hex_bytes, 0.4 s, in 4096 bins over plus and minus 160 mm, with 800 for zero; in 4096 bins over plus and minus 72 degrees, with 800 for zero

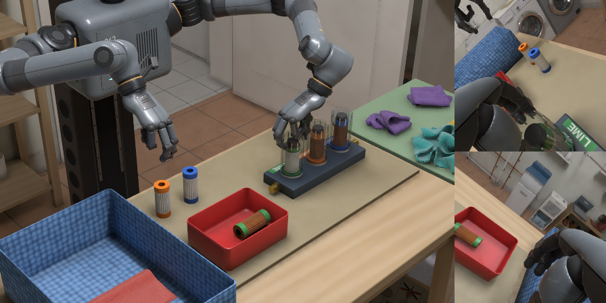R -161 912 1439, 0 100 0, 65 0 -76, 49, tips 17 14 123, 26 79 125, 6 80 125, -13 40 67. L 160 1008 1631, 0 100 0, 86 0 51, 50, tips 17 -13 124, 27 -80 125, 6 -80 125, -14 -42 56. Base. Camera 1990, 0 54 84, 100 1 0

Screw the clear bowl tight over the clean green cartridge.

8008008008008008007DC8008008008008008008008008008008008008057FD807805800D35A15800800800800800800800800800800800800800800800
